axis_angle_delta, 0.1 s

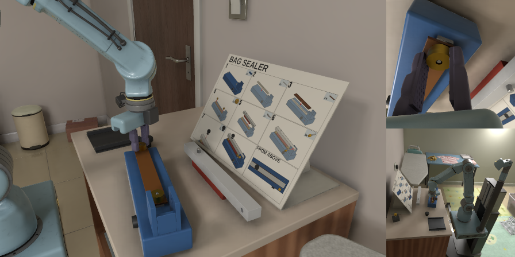R 409 -50 77, 0 1 -100, 89 45 0, 24. Base. Camera 211 -688 398, 43 81 -40, 88 -48 -2

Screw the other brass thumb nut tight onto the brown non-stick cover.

position: 0.1 -0.6 0.0; rotation: -0.02 0.01 -1.00 26.0; gripper: 0.0
base: 0.0 0.0 0.0
